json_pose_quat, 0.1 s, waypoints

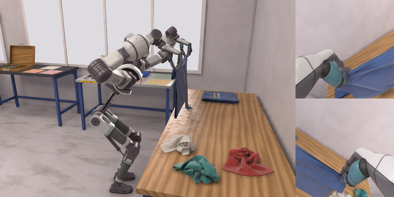R 452 -420 1268, 15 -3 -99, 96 -24 16, 0, tips 22 44 154, 31 63 155, 7 64 155. L 600 168 1268, 16 -4 -99, -96 24 -16, 1, tips 22 -44 154, 31 -66 156, 4 -64 155. Base. Camera 282 -2073 1587, -2 95 -31, 100 2 0
{"right": {"position": [0.452, -0.420, 1.268], "rotation": [0.061, 0.785, 0.614, 0.050], "gripper": 0.000, "thumb": [0.022, 0.044, 0.154], "index": [0.031, 0.063, 0.155], "middle": [0.007, 0.064, 0.155]}, "left": {"position": [0.600, 0.168, 1.268], "rotation": [0.050, -0.614, 0.785, -0.065], "gripper": 0.001, "thumb": [0.022, -0.044, 0.154], "index": [0.031, -0.066, 0.156], "middle": [0.004, -0.064, 0.155]}, "base": [0.000, 0.000, 0.000]}

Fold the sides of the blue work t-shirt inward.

{"right": {"position": [0.429, -0.415, 1.287], "rotation": [0.066, 0.785, 0.614, 0.053], "thumb": [0.026, 0.082, 0.137], "index": [0.028, 0.038, 0.143], "middle": [0.007, 0.053, 0.149]}, "left": {"position": [0.576, 0.174, 1.287], "rotation": [0.053, -0.613, 0.785, -0.070], "gripper": 0.000, "thumb": [0.026, -0.082, 0.137], "index": [0.028, -0.040, 0.143], "middle": [0.006, -0.052, 0.148]}}
